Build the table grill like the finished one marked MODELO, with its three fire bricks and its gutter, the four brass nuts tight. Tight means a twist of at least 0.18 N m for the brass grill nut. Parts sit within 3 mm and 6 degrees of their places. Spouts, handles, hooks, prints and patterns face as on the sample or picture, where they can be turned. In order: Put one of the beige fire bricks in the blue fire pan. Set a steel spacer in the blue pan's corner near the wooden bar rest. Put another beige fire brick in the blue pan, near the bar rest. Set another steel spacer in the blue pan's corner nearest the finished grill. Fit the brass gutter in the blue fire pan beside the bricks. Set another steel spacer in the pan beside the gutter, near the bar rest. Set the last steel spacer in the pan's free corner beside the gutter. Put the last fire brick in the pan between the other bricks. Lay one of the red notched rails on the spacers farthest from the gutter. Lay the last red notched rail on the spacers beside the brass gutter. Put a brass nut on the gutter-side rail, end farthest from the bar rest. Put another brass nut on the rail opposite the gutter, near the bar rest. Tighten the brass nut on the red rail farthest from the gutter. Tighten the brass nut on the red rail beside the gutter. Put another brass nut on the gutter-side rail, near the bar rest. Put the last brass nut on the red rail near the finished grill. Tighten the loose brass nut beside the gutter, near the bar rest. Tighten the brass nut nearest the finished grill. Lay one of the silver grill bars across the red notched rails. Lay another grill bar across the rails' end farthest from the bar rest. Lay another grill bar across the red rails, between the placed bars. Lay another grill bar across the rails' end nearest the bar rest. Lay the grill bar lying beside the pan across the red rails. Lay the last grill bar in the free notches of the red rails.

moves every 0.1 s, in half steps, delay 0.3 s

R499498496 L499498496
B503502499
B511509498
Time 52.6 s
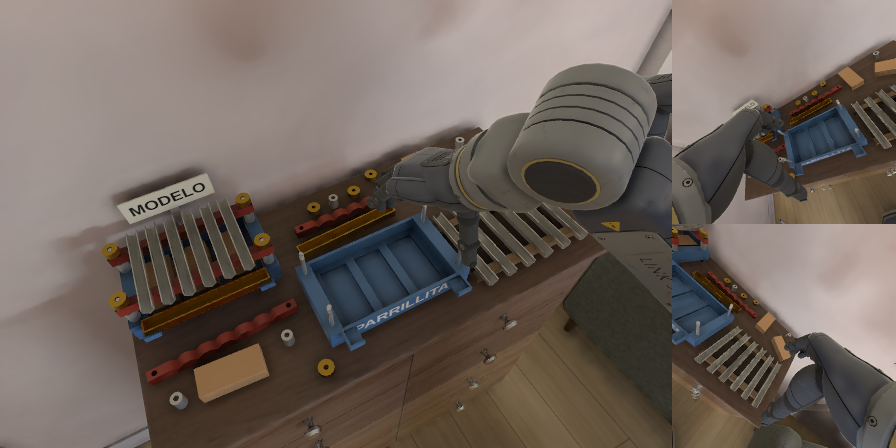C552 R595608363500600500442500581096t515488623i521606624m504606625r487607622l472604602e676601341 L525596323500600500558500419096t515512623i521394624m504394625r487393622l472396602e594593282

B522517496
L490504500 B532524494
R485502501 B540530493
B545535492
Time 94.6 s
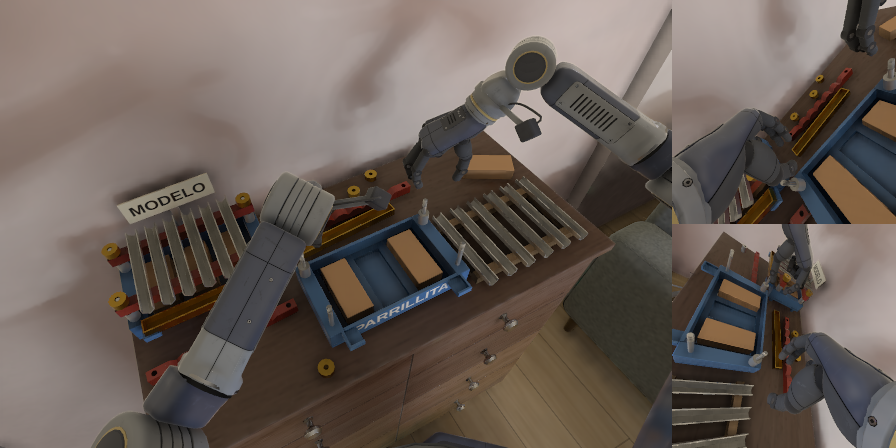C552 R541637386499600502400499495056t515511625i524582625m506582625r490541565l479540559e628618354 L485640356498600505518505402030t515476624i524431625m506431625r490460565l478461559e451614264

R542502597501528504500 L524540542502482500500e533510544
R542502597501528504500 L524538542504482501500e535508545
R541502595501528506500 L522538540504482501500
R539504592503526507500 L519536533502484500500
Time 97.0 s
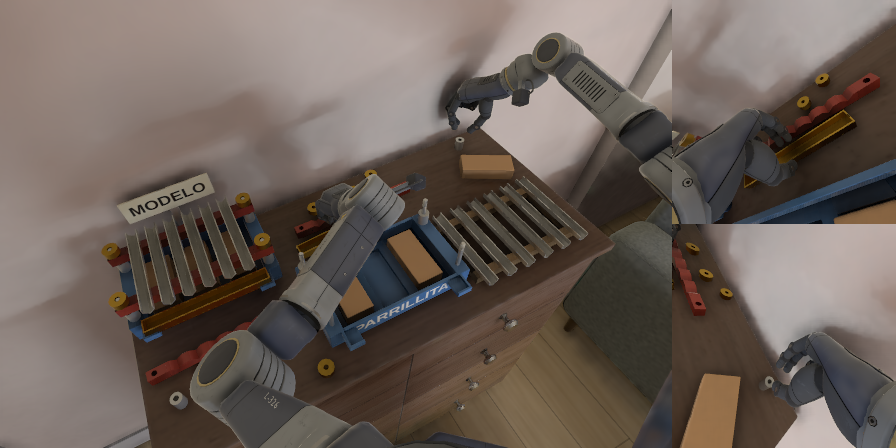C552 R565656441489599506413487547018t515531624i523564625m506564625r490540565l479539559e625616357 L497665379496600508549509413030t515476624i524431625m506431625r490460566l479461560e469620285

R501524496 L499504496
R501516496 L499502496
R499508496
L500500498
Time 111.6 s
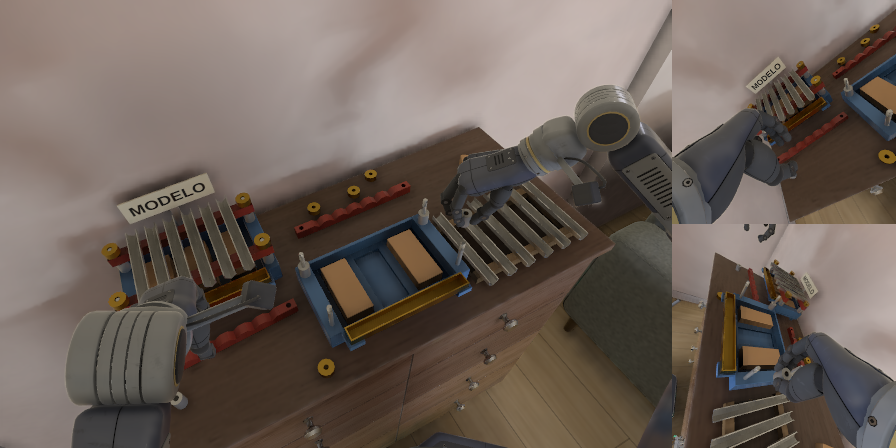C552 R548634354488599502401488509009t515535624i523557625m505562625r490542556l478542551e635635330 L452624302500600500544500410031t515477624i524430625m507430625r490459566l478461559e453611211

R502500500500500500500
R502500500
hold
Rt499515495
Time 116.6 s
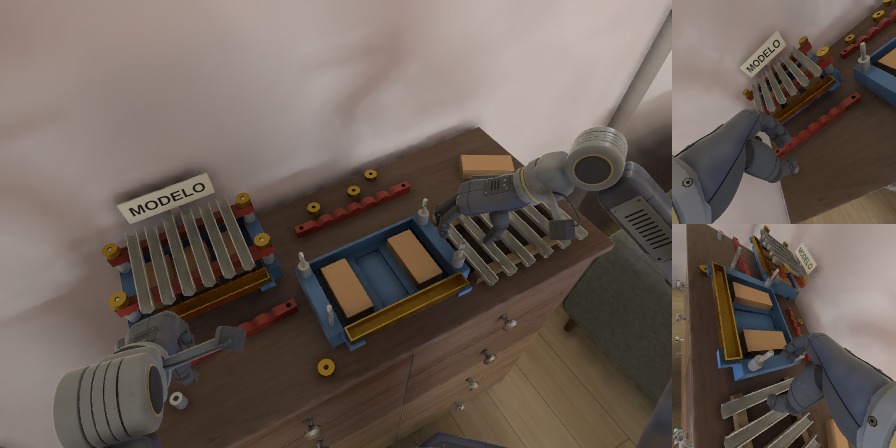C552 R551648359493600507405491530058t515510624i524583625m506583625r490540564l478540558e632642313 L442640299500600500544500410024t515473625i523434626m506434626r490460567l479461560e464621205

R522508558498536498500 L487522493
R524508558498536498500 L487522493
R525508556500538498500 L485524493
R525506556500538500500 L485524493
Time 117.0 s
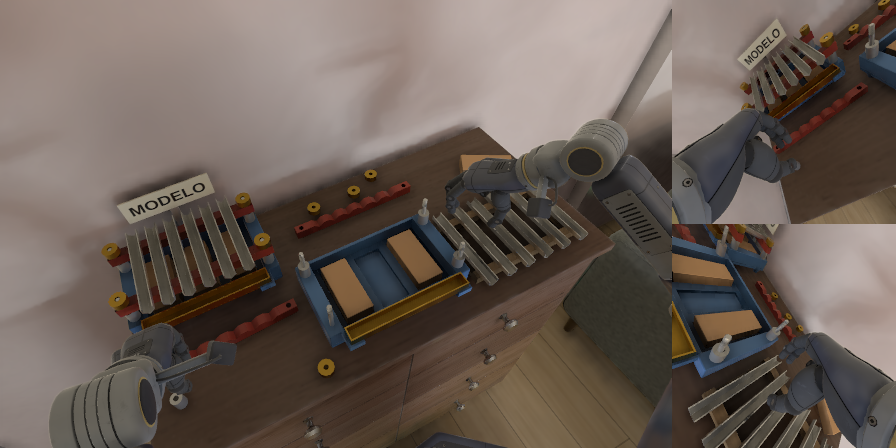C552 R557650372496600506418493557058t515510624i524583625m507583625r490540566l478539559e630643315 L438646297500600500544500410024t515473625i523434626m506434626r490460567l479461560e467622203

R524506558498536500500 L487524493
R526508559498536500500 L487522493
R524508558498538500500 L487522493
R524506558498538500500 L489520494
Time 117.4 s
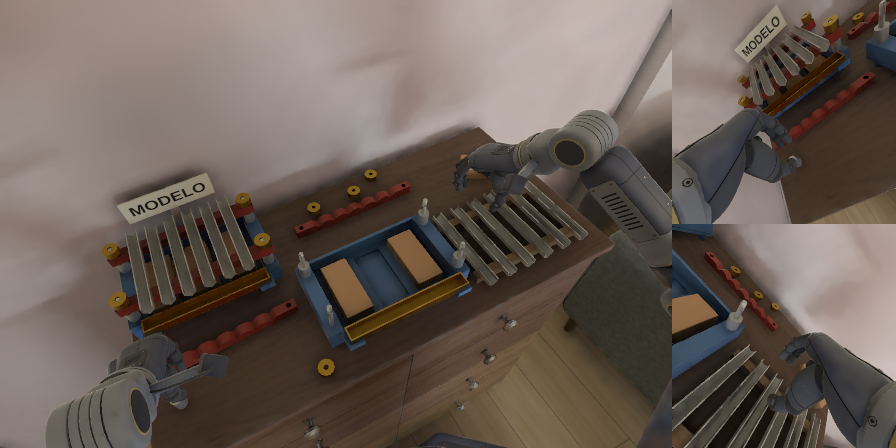C552 R562652386499600505437495578058t515510624i524583625m507583625r490540566l478539559e629642319 L434651296500600500544500410024t515473625i523434626m506434626r490460567l479461560e470624202

R525506556498536500500e498484536 L491518494
R525508556498536500500e498484536 L491516494
R524508558500538500500e492484537 L493514494
R524510558500538502500 L497512497
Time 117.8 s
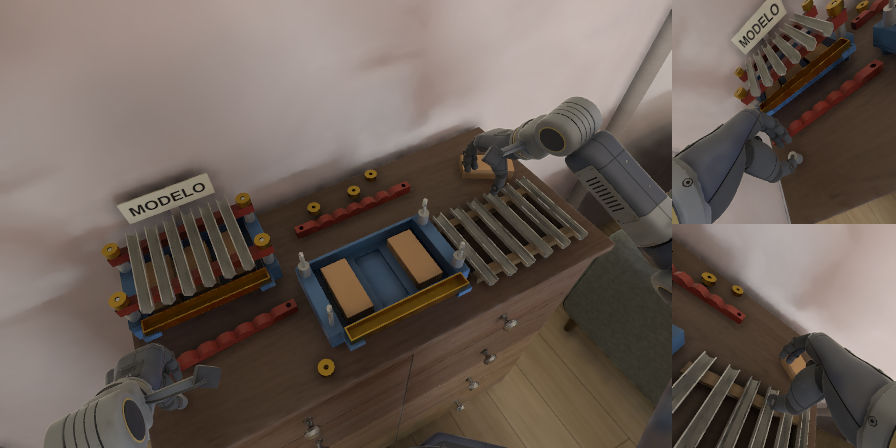C552 R567653399500600503462497593058t515510624i524583625m507583625r490540566l478539559e627640326 L431656295500600500544500410024t515473625i523434626m506434626r490460567l479461560e471625202

R525510555498536502500 L498510498
R521514545498530500500 L498508498
R515518534500524500500 L500506498
R509512516
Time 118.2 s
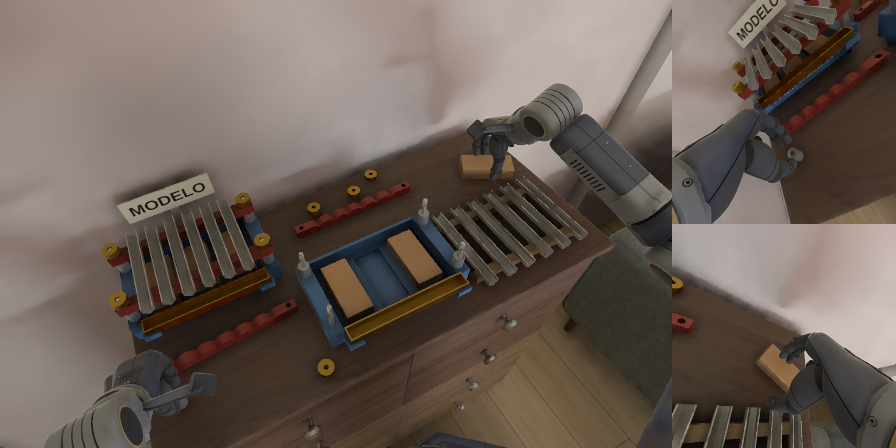C552 R573656412500600501490499600058t515510624i524583625m507583625r490540566l478539559e626636334 L430660294500600500544500410024t515473625i523434626m506434626r490460567l479461560e473626202

R503502503
hold
R500498498500500500500
hold
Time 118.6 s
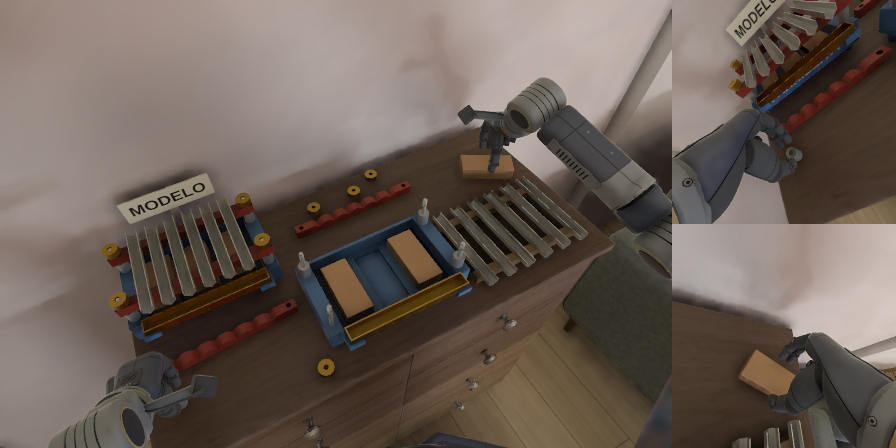C552 R576659420500600500508500600058t515510624i524583625m507583625r490540566l478539559e624635338 L429661294500600500544500410024t515473625i523434626m506434626r490460567l479461560e473627202

R500502498 L502502498
R500512498 L502510498
R503520497 L500520498
R503522497 L500522498500498500500
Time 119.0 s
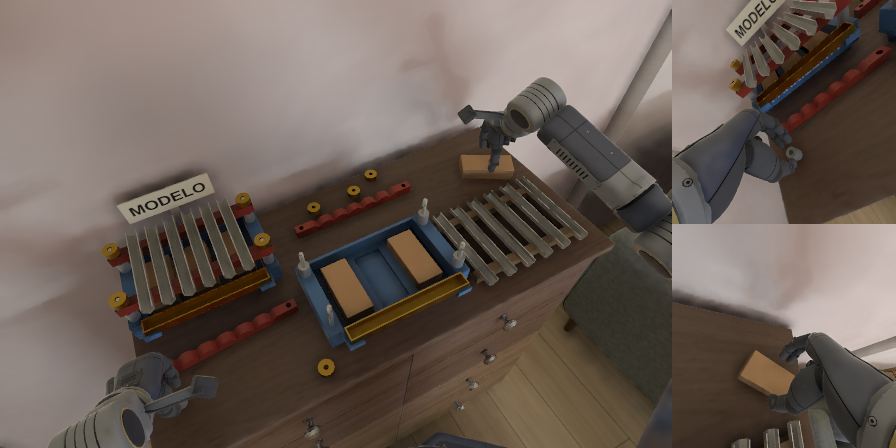C552 R576659420500600500508500600058t515510624i524583625m507583625r490540566l478539559e624635339 L429661294500600500544500410024t515473625i523434626m506434626r490460567l479461560e473627202

R500518498 L503518497
R500510498
hold
L500498500
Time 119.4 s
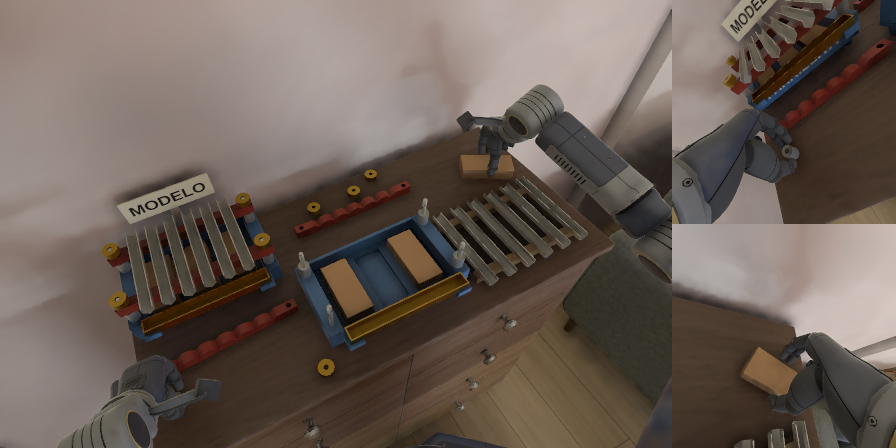C552 R576663420500600500508500600058t515510624i524583625m507583625r490540566l478539559e623636337 L429665294500600500545500411024t515473625i523434626m506434626r490460567l479461560e475628202

hold
Rt500505500i500496500m500496500 Lt500494500i500505500m500505500
R502500500i500495500m500495500 L502502498i500506500m500506500
R502502500t500505500i500495500m500495500 Lt500494500i500507500m500506500
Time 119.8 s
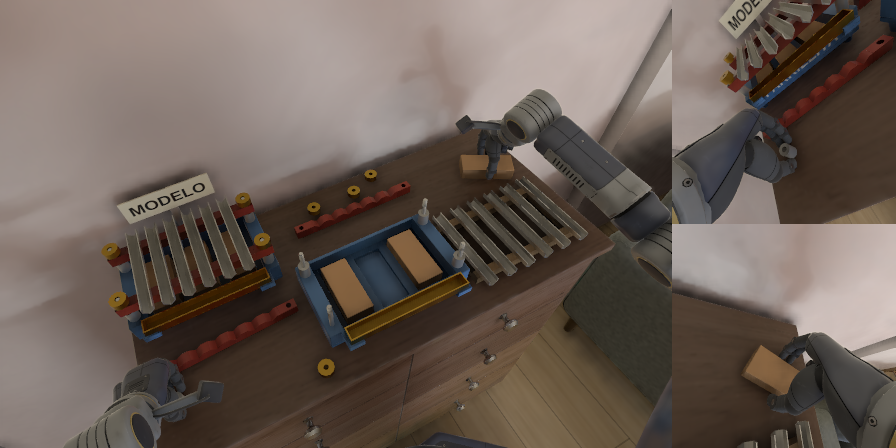C552 R576664420500600500508500600058t515510624i524583625m507583625r490540566l478539559e623636336 L429666294500600500545500411024t515473625i523434626m506434626r490460567l479461560e476629202

Rt500504500i500495500m500495500 L500502498t500494499i500507499m500506499
R501500496500502500500t500504500i499500500m499500500 L500500498t500498499i500502499m500502499
Rt500504500i500501500 Lt500489497i499504499m500504498r500500498l500500499
Rt501506499i499496500m500496499r500500499 Lt502481493i499507497m500508496r500500497l501500497
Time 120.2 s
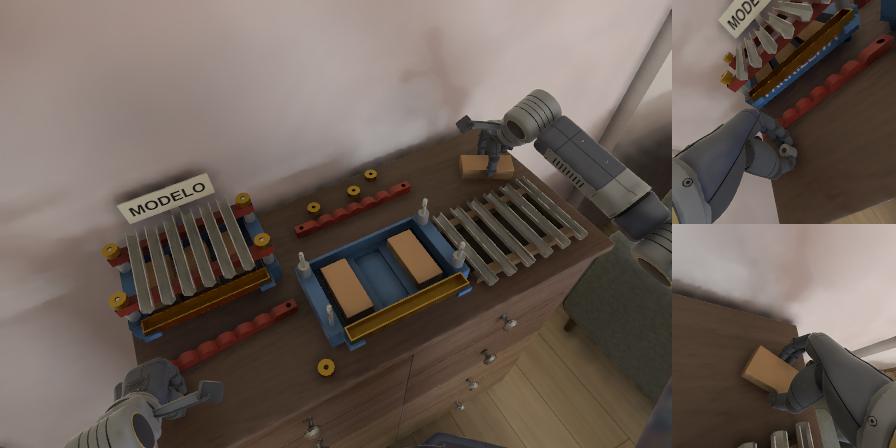C552 R576664420500600500508500600050t515514624i524579625m507579625r490540566l478539559e623636336 L429667294500600500545500411015t515468625i523439626m506438626r490460567l479461560e476629203

Rt501514498i499491499m500490498r500500497l501500498 Lt502476491i498510496m499510495
Rt502520496i499487498m500487497 L502496498t502478492i498511496m499511495r500500497
Rr500500497l501501497 L502484498r500500497l501500497
R502494498500498500500t502521496i499488498m500488497r500500497 L504470501500502500500i498512496e484486497
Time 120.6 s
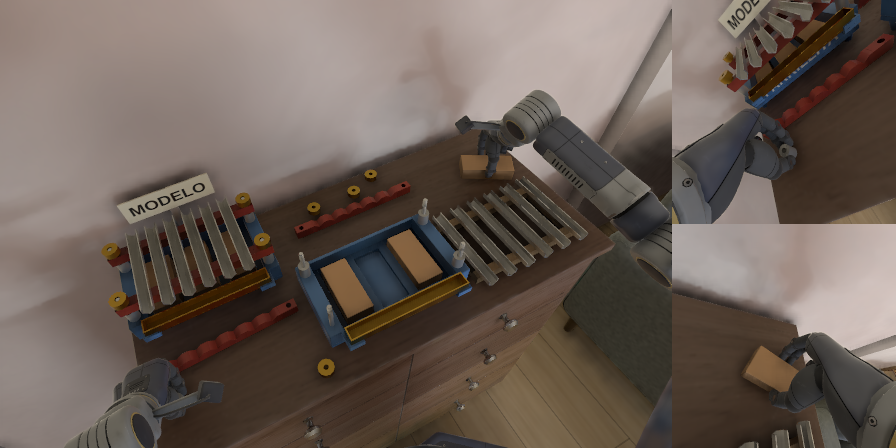C552 R576664420500600500509500600048t515517624i524580625m506580626r490540566l478539559e623637336 L429667294500600500545500411012t515467625i524440626m506439626r490460565l479461559e476629203

R502466498500492500500r500500497l500500498 L517468506500508500500r500500497e482484496
R500432500502486500500r500500497l500500498 L528470510500512500500r500500497l500500498e486488497
R502410500502476500500t501522495r500500497l500500498 L536474512500516500500e488492499
R501404496500466500500 L538476512500518500500r500499497l500499498e487492501
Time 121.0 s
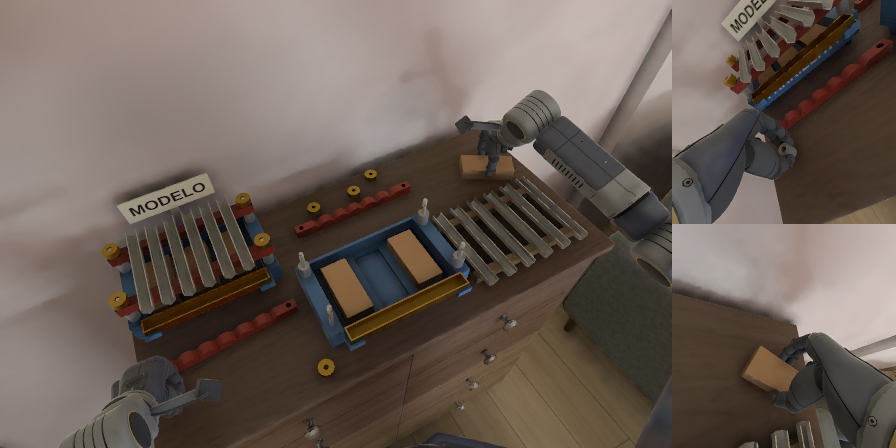C552 R576664420500600500508500600045t515517624i524577625m506577625r490540562l479540556e623636336 L430664294500600500544500410010t515465624i524440626m505440625r490460562l479461555e474628202

R498406491500464500500r500501497l500501498 L538478512500518500500e485492503
R491412486500464500500 L538480514500518498500e485492505
R477426473500464502500 L536480514502518498500t503480493r500499499l500499499e485492505
R466438458500464502500r499501499l500501498e510476519 L536480514502518500500
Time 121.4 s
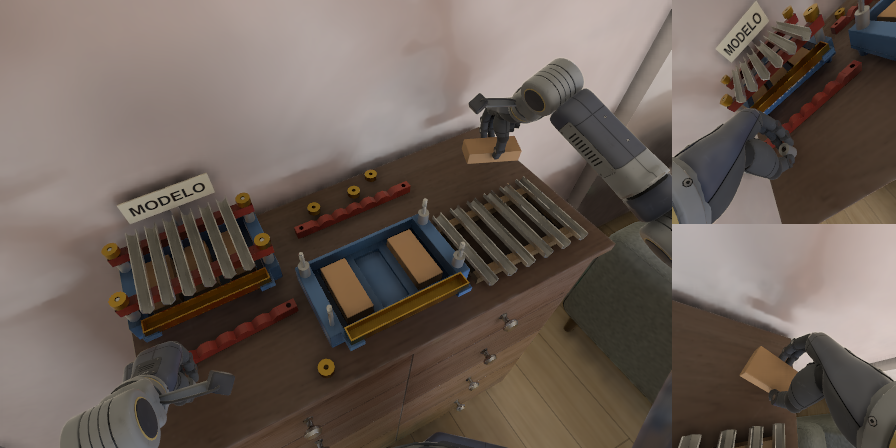C552 R576651420500600500494500600045t515517624i523577625m507577625r490540559l479540554e627631342 L436659297500600500536500407010t515465624i524441626m505440625r490460559l479461553e472625202

R457458446500464500500e504486511 L538480512500518500500
R452474438500464500500e497496505 L538480512500518500500r500499499l500499499
R448486436500464500500r500502499e493504503 L538480514500518500500
R448492436500464500500e492506500 L536480514500518500500
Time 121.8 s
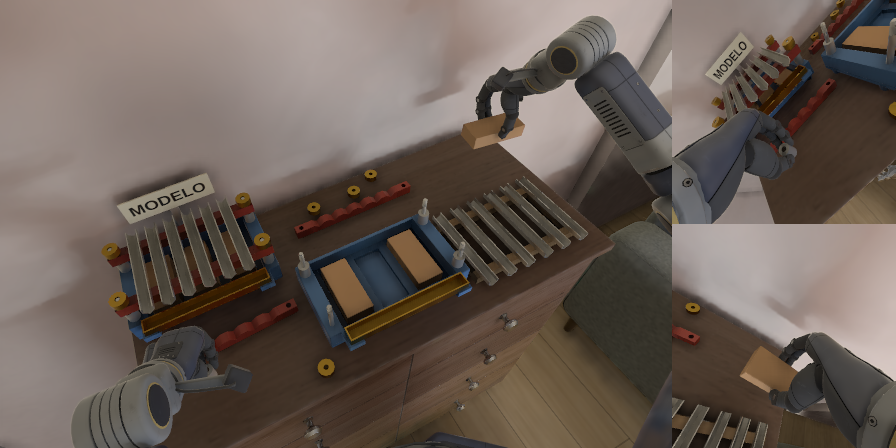C552 R571633414500600500463500593045t515517624i523577625m507577625r490541557l478541552e630625347 L445654301500600500520500402010t515465624i524441626m505440625r490459557l479459552e469624203

R447494435500464500500e489504504 L538480514500520500500t504480492i497512495r499499499
R447494435500464502500e489502504 L538480512500520498500
R448494436500464502500e487502505 L538480512500518498500
R450494436500464500500e484500509 L538480514502518500500
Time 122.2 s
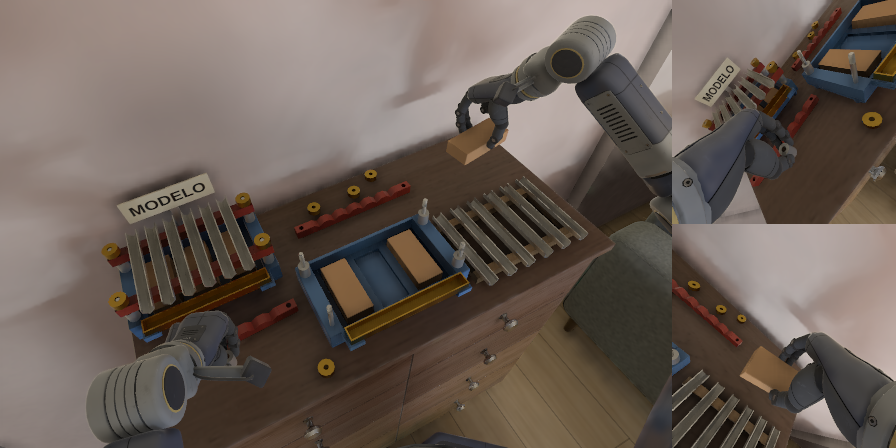C552 R559630401500600500439500579045t515517624i523577625m507577625r490543556l478542551e629625347 L453650304500600500507500400010t515465624i524441626m505440625r490458556l478458551e465621205

R449494434498462500500e481498514 L538480514502518500500
R448494436498462500500e478496516 L538480514500518500500
R448494436500464500500e474496515 L538478514500518500500
R448494436500464500500e471494518 L538478514500518500500
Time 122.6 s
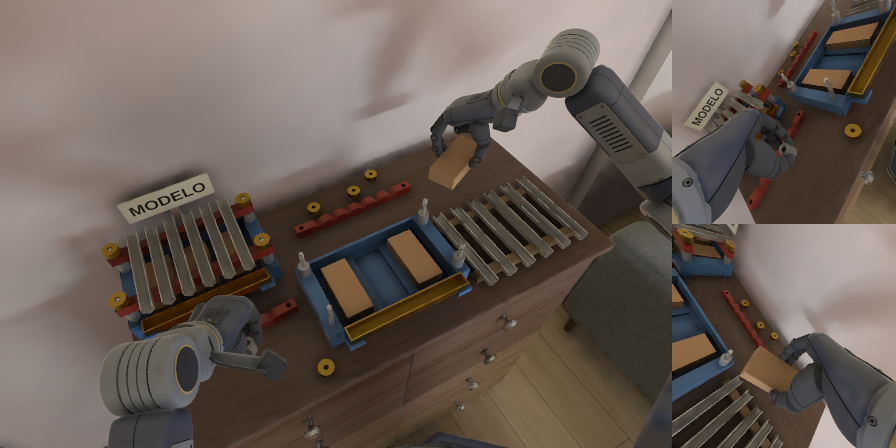C552 R547630387500600501419500559045t515517624i523577625m507577625r490543556l478542551e626626348 L462645308500600500492500400010t516465624i524440625m505441625r490457556l478458551e461619209

R448494436500464502500e470492518 L538480512500518500500
R448492436500464502500e467492519 L538480512500518500500
R448494436500464500500e463490521 L540480515500518500500
R448496436500464500500e459488520 L540480515502518498500
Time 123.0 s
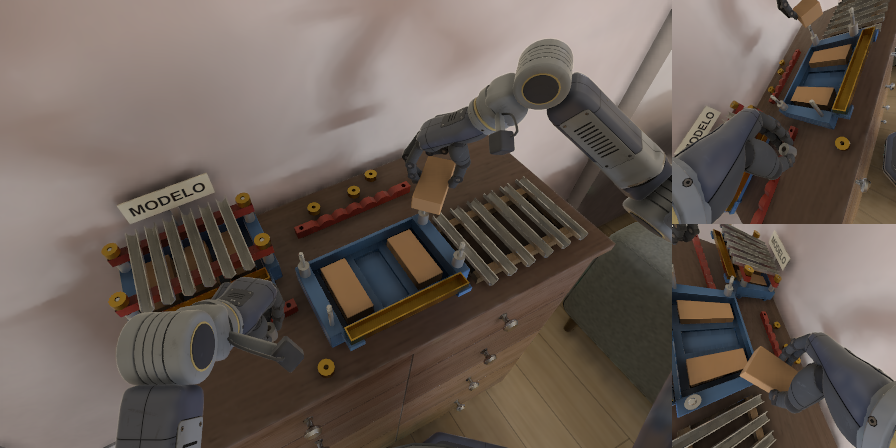C552 R535630373501600500406501533045t515517624i523577625m507577625r490543556l478542551e620625351 L470641311500600500478500403010t516465624i524440625m505441625r490457556l478458551e455617214

R450504438500464500500e460492514 L538480514502518498500
R454514439500464500500e461498508 L540480515500518500500
R460532446500464502500e472510498 L540482515500518500500
R468552458500464502500e482518488 L540484515500518500500t502480493i497514495
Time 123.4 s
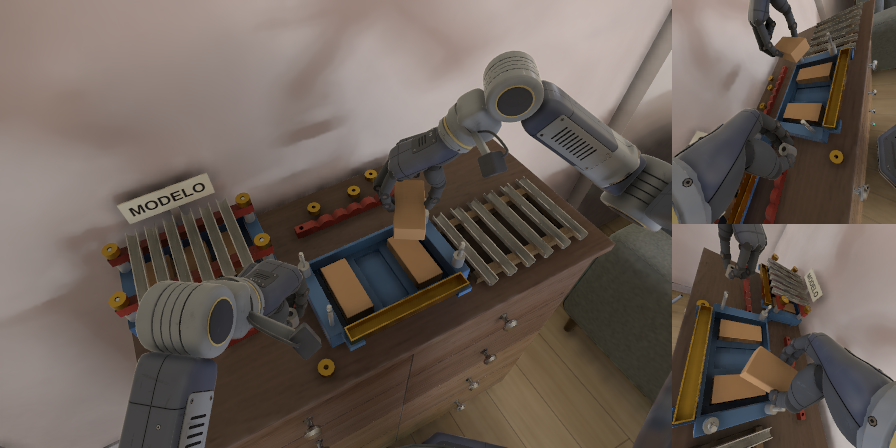C552 R525630361500600500400500509045t515517624i523577625m507577625r490543556l478542551e612623355 L477637314500600500466500406010t516465624i524440625m505441625r490457556l478458551e451614221

R481566475500464500500e494522482 L536490514500516500500
R493570486500466500500e500520482 L530496511500512500500
R501560494498472502500e503516484 L520504504500508500500
R503544497500478502500e504512491 L508510500502506500500
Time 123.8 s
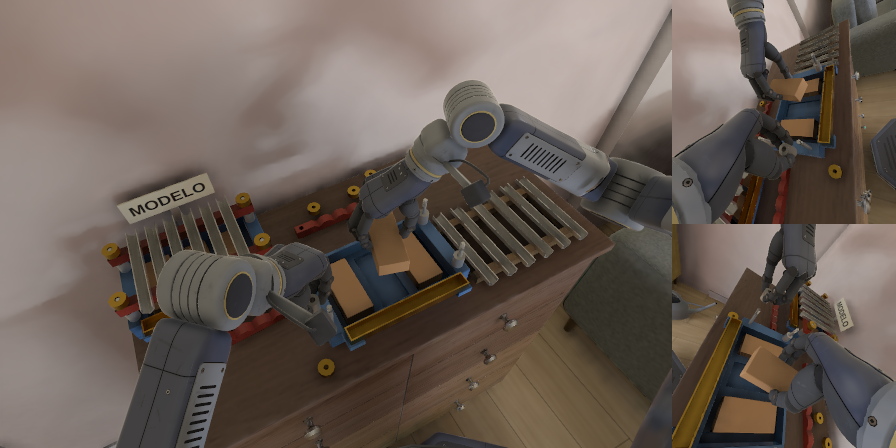C552 R513638348500600500403500478045t515517624i523577625m507577625r490543556l478542551e605624355 L487633318500600500451500413010t516465624i524440625m505441625r490457556l478458551e447612230

R502522498t500522496i500489499e501506496 L504508499
R502504498
R502496498500500500500
L502500498
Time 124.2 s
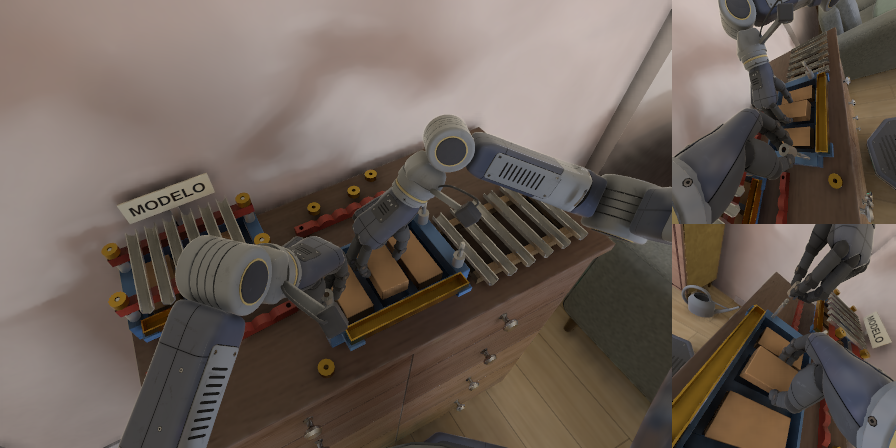C552 R512653347500600500410500457045t515517624i523577625m507577625r490543556l478542551e606628351 L491634320500600500445500416010t515466624i523441625m505441625r490457556l478458551e446612234

hold
hold
R503498497500504498500 L503502497502500500500
R505502497500506498500 L503506497504500499500
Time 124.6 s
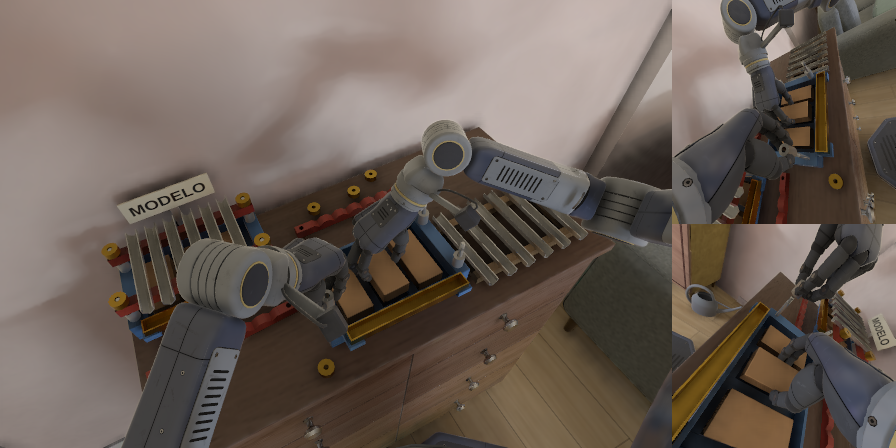C552 R512654347500600500410500455045t513517624i524576626m507577625r490543556l478542551e606629351 L491635320500600501445501417010t515466624i523441625m505441625r490457556l478458551e447612233

R503506497t503522495 L503508497
R503508497 L501506496
R502506498 L500506498
R502502500 L502506500
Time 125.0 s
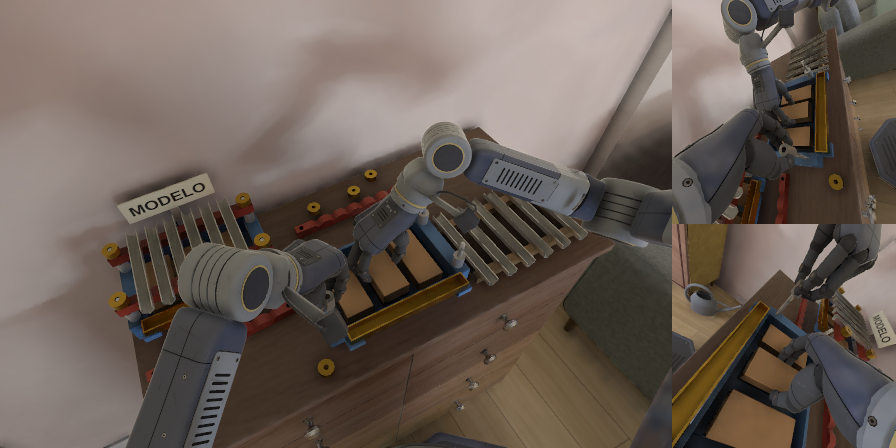C552 R512655347501600500409501458045t513517624i524576626m507577625r490543556l478542551e606629350 L491636320501600502445502417010t515466624i523441625m505441625r490457556l478458551e448613232

L502506498
hold
hold
L502498498
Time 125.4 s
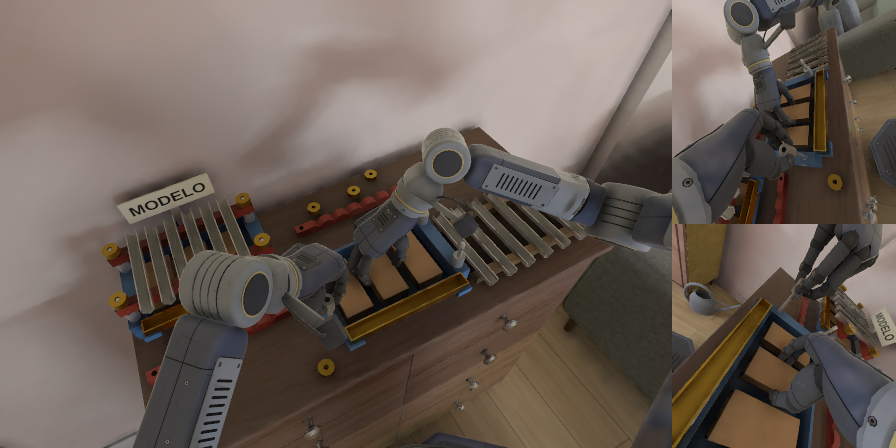C552 R512657347501600500409501458045t514517624i524577626m507577625r490543556l478542551e606630349 L491637320501600502445502417010t515466624i523441625m505441625r490457556l478458551e448615231

hold
hold
L502510498t502481493i498513495m501508497
L503522497t502482494i498512496m501507497
L503526497t502483494
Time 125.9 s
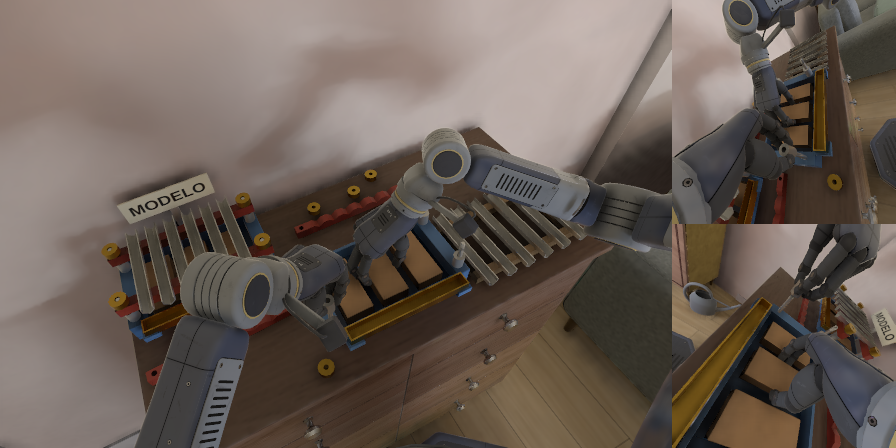C552 R512657347501600500409501458045t514517624i524577626m507577625r490543556l478542551e606630349 L491638320501600502445502417010t515466624i523441625m505441625r490457556l478458551e449615231

L503526497i498511496
L500536498t502484495m500507497
L500546498
L502534498
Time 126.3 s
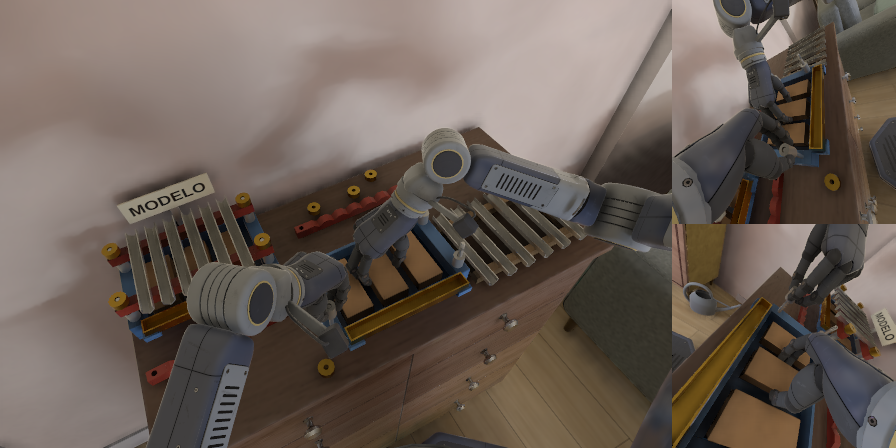C552 R512657347501600500409501458045t514517624i524577626m507577625r490543556l478542551e606630349 L491643320501600502445502417010t515466624i524441626m506440625r490457556l478458551e450617230

Rt503522495i498489498m499489497 L502516498
hold
hold
hold
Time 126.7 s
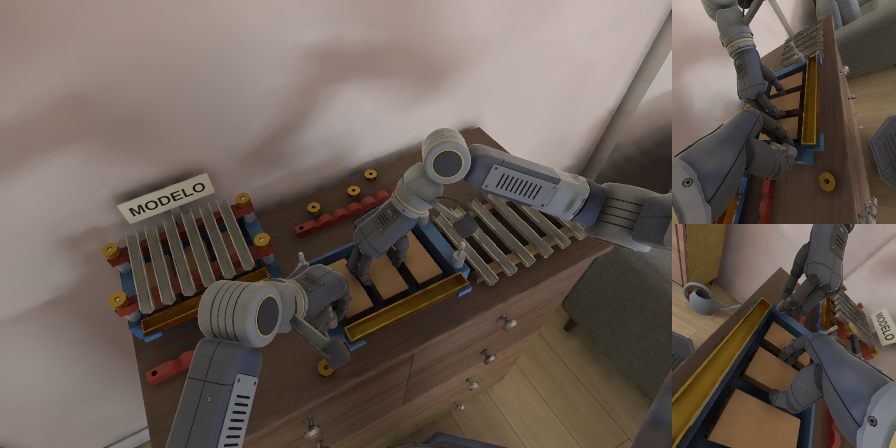C552 R512657347501600500409501458045t514517624i524577626m507577625r490543556l478542551e606630349 L491651320501600502445502417010t515466624i524441625m506440625r490457556l478458551e454621227

L502500498
L502500498502500502500
L502502498
hold
hold
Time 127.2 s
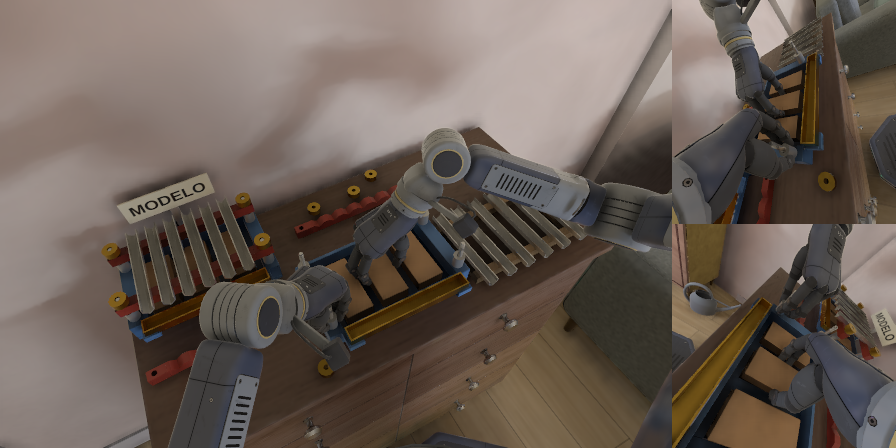C552 R512657347501600500409501458045t515517624i524577626m506577625r490543556l478542551e606630349 L491652320501600502445502417010t515466624i524441625m506440625r490457556l478458551e454622227

R502500498t502517497i499492498m499491498 L500502498t503488496i498508497m500505498
R502502498t501506499i500497499m500497499 Lt501496499i499503499m500502499
Rt500499500i500501500m500501500 Lt500501500i500499500m500499500
Rt500498500i500502500m500502500 Lt500502500i500498500m500498500
Rt500497500i500503500m500503500 Lt500503500i500497500m500496500
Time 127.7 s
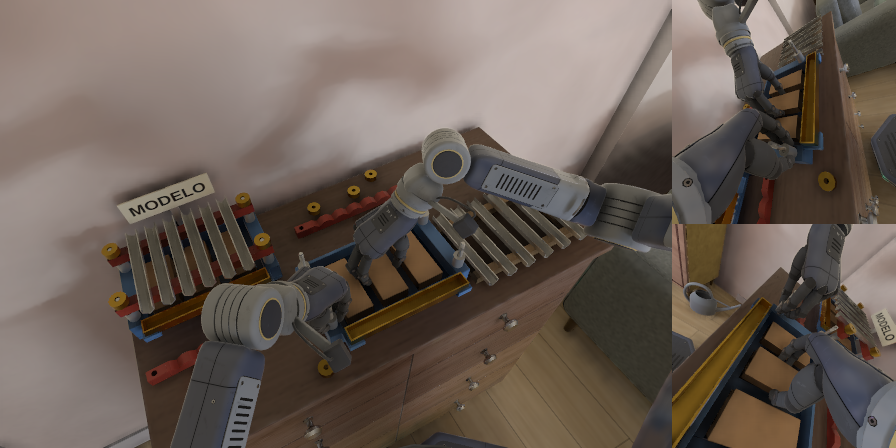C552 R512658347501600500409501458045t515517624i524577626m506577625r490543556l478542551e606631349 L491652320500600503445503417010t515466624i524441625m506440625r490457556l478458551e455622227

Rt500496500i500504500m500505500 L502500498t500504500i500496500m500496500
R502496498m500505500r500498504l500498504 L502496498t500507500i500492500m500492500r500500503l500501504
R502492498500502500500m500505500r500499504l500499503 L502490498t500505500m500495500r500501504l500501503
R500468498500508500500r500498507l501498506 L502472498500498500500i499496500r500502507l501502506
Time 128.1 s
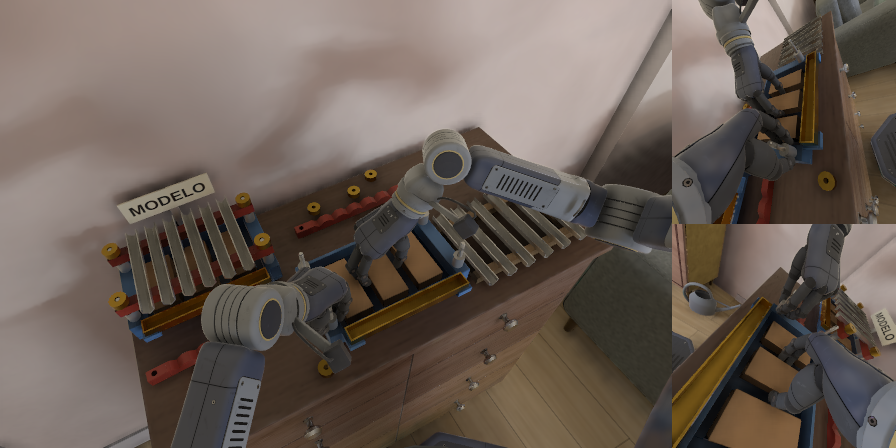C552 R512658347501600500409501458050t514514624i524579625m506579626r490543556l478542551e606631349 L491652320500600503445502417015t515469625i524438626m506438625r490457556l478458551e455622227

R502444498500514500500t501500500m500499500l500499503 L502450500500494500500r500501504l500501503e478476516
R503436503498524500500r500500504l500500503 L500438508500486500500r500499504e472470525
R504440509498532500500r500500502l500500502 L495436522500478500500r500500502l500500502
R507452524498536500500r500500502 L491452543498474500500r500500502
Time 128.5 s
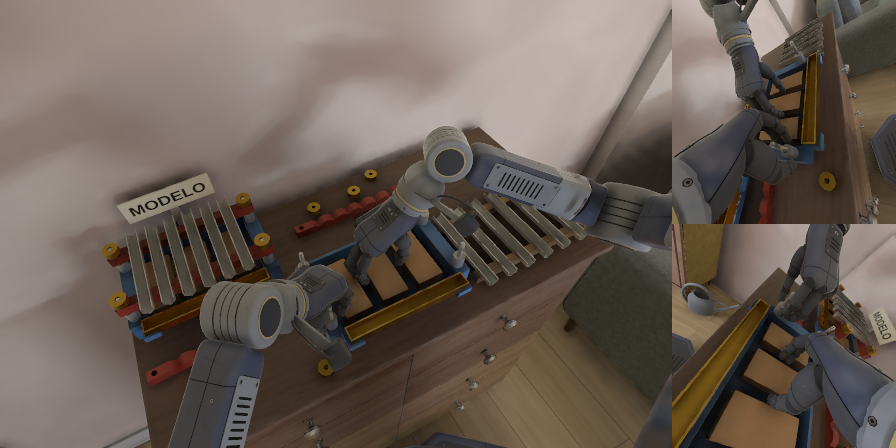C552 R512654347501600500408501460057t514511624i524582626m506584625r490541560l478540554e606630350 L491649320500600503446502416028t515474625i524431626m506431625r490459560l478460554e454621227

R511464541498536500500e508484512 L486472563498474500500
R515478552498536500500r500500502l501500501e512488509 L483488570500474500500r500500501l501500502
R516486557498536500500e514494503 L482496572500474500500r500501501
R516492557498536500500 L482498572500474500500
